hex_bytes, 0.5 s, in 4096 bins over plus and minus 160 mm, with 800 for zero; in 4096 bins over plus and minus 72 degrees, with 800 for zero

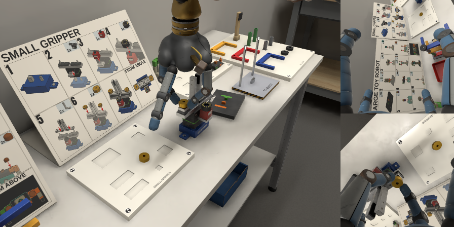R 29 411 637, 0 100 0, -86 0 50, 21, tips 0 -20 179, 141 0 162, 1 20 179, -138 0 164. L -342 201 161, 9 50 86, 96 19 -21, 195, tips 0 110 179, 110 0 179, 0 -110 179, -110 0 179. Camera 1387, -1 58 81, 100 1 0

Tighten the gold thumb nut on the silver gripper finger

8077F77FE7FF7FDDC5F858008008007A18008427F48047FC82C800821800800800800800800000800800800800800800800800800800800800
